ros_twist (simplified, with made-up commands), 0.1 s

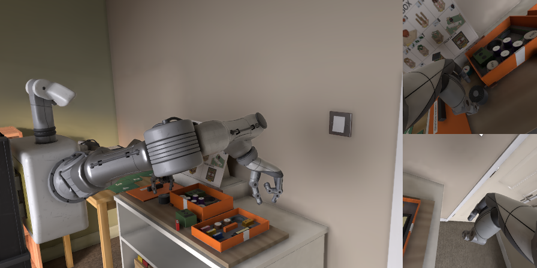R 549 -480 235, 0 0 -100, 87 -49 0, 16, tips 15 28 134, 16 74 135, 7 47 81, -11 44 71. L 558 156 84, 0 0 -100, -100 7 0, 39, tips 12 -13 134, 16 -89 135, 7 -47 80, -11 -44 72. Base. Camera -212 -1167 665, 59 78 -21, 79 -61 -4

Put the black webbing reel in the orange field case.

right_twist: {linear: {x: 0.000, y: 0.000, z: 0.000}, angular: {x: 0.00, y: 0.00, z: 0.00}}
right_gripper: {position: 0.017}
right_thumb: {thumb_x: 0.000, thumb_y: 0.000, thumb_z: 0.000}
right_index: {index_x: 0.000, index_y: 0.000, index_z: 0.000}
right_middle: {middle_x: 0.000, middle_y: 0.000, middle_z: 0.000}
right_ring: {ring_x: 0.000, ring_y: 0.000, ring_z: 0.000}
left_twist: {linear: {x: 0.009, y: -0.002, z: -0.038}, angular: {x: -0.01, y: -0.05, z: 0.00}}
left_gripper: {position: 0.039}
left_thumb: {thumb_x: 0.000, thumb_y: 0.000, thumb_z: 0.000}
left_index: {index_x: 0.000, index_y: 0.000, index_z: 0.000}
left_middle: {middle_x: 0.000, middle_y: 0.000, middle_z: 0.000}
left_ring: {ring_x: 0.000, ring_y: 0.000, ring_z: 0.000}
cmd_vel: {linear: {x: 0.000, y: 0.000}, angular: {z: 0.00}}
